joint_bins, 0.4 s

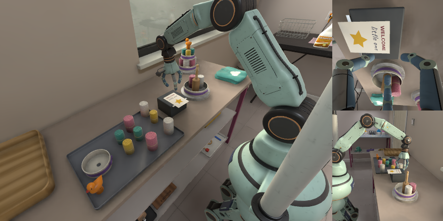R joints 4 34 81 -7 65 33, 546 -69 140, -9 -12 -99, 83 -56 -1, 67, tips 0 -42 146, 36 21 147, -36 21 146. Torso joints 311. Base. Camera 9 504 595, 56 -52 -64, -71 -71 -5

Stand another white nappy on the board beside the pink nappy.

96 106 170 126 112 129 121 128 128 128 128 128 128 128 128 128 128 128 128 128
